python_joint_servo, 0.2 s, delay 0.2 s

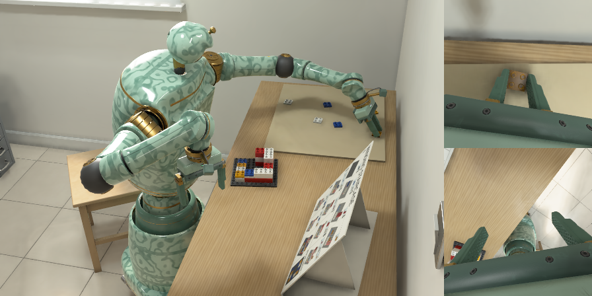R joints 152 79 -108 112 -130 148 -170, 404 -410 234, 0 0 -100, -55 -83 -1, 110. L joints 90 47 -75 65 -130 69 -1, 732 393 27, 53 0 -85, -3 -100 -1, 31. Torso joints 206. Base. Camera 971 -1417 1144, -37 74 -56, 91 42 -5
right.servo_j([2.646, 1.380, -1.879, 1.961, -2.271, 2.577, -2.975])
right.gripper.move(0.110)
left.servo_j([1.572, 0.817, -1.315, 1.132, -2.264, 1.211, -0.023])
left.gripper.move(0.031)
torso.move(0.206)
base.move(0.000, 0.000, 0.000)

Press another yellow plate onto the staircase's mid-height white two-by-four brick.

right.servo_j([2.646, 1.381, -1.879, 1.962, -2.272, 2.578, -2.975])
left.servo_j([1.583, 0.838, -1.322, 1.194, -2.284, 1.238, 0.013])
left.gripper.move(0.020)
